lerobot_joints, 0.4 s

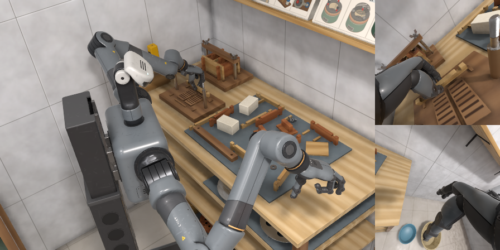R joints 8 74 32 123 72 -103 34, 463 -444 285, 1 -1 -100, 98 -20 1, 96, tips 17 -13 122, 29 106 123, 6 107 125, -13 40 67. L joints 45 132 -81 125 71 -17 46, 422 560 71, 2 2 -100, -96 -27 -3, 7, tips 17 -35 123, 25 -58 124, 6 -57 125, -14 -43 56. Torso joints 542. Base. Camera -14 -1152 1163, 16 78 -60, 95 -29 -12
{"right_j1.pos": 8.0, "right_j2.pos": 74.2, "right_j3.pos": 32.3, "right_j4.pos": 123.2, "right_j5.pos": 71.7, "right_j6.pos": -102.9, "right_j7.pos": 33.8, "right_grip.pos": 100, "right_thumb_x.pos": 16.8, "right_thumb_y.pos": -12.9, "right_thumb_z.pos": 121.8, "right_index_x.pos": 29.1, "right_index_y.pos": 106.0, "right_index_z.pos": 123.5, "right_middle_x.pos": 5.6, "right_middle_y.pos": 107.0, "right_middle_z.pos": 124.6, "right_ring_x.pos": -13.1, "right_ring_y.pos": 40.1, "right_ring_z.pos": 67.0, "left_j1.pos": 44.8, "left_j2.pos": 132.4, "left_j3.pos": -81.0, "left_j4.pos": 125.1, "left_j5.pos": 71.5, "left_j6.pos": -16.8, "left_j7.pos": 46.2, "left_grip.pos": 7, "left_thumb_x.pos": 16.7, "left_thumb_y.pos": -34.7, "left_thumb_z.pos": 123.3, "left_index_x.pos": 24.5, "left_index_y.pos": -58.4, "left_index_z.pos": 124.4, "left_middle_x.pos": 5.6, "left_middle_y.pos": -57.0, "left_middle_z.pos": 124.6, "left_ring_x.pos": -13.6, "left_ring_y.pos": -43.2, "left_ring_z.pos": 56.1, "t1.pos": 542.2, "forward.pos": 0.0, "left.pos": 0.0, "turn_left.pos": 0.0}

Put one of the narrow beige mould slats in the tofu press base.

{"right_j1.pos": 8.0, "right_j2.pos": 74.2, "right_j3.pos": 32.3, "right_j4.pos": 123.2, "right_j5.pos": 71.7, "right_j6.pos": -102.9, "right_j7.pos": 33.7, "right_grip.pos": 100, "right_thumb_x.pos": 16.8, "right_thumb_y.pos": -12.7, "right_thumb_z.pos": 121.9, "right_index_x.pos": 29.1, "right_index_y.pos": 105.9, "right_index_z.pos": 123.5, "right_middle_x.pos": 5.6, "right_middle_y.pos": 107.0, "right_middle_z.pos": 124.6, "right_ring_x.pos": -12.9, "right_ring_y.pos": 40.1, "right_ring_z.pos": 66.9, "left_j1.pos": 45.4, "left_j2.pos": 130.4, "left_j3.pos": -83.9, "left_j4.pos": 124.2, "left_j5.pos": 64.3, "left_j6.pos": -15.7, "left_j7.pos": 51.9, "left_grip.pos": 0, "left_thumb_x.pos": 18.0, "left_thumb_y.pos": -52.9, "left_thumb_z.pos": 117.1, "left_index_x.pos": 23.5, "left_index_y.pos": -50.0, "left_index_z.pos": 121.1, "left_middle_x.pos": 5.6, "left_middle_y.pos": -46.2, "left_middle_z.pos": 119.5, "left_ring_x.pos": -13.5, "left_ring_y.pos": -43.2, "left_ring_z.pos": 56.0, "t1.pos": 542.2, "forward.pos": 0.0, "left.pos": 0.0, "turn_left.pos": 0.0}
